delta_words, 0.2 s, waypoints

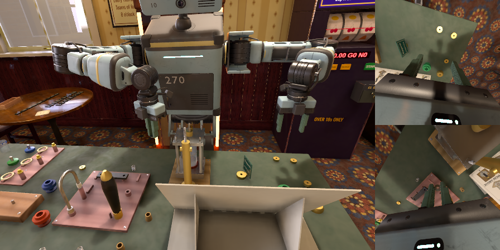R -146 373 645, 0 100 -1, 78 0 -63, 16. L 366 385 657, 0 100 0, 99 0 -12, 70. Base. Camera 1346, -2 47 88, 100 5 0

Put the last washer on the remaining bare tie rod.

R right 52 up 27 away 16 ccw 9 close 16 L up 1 tipaway 0
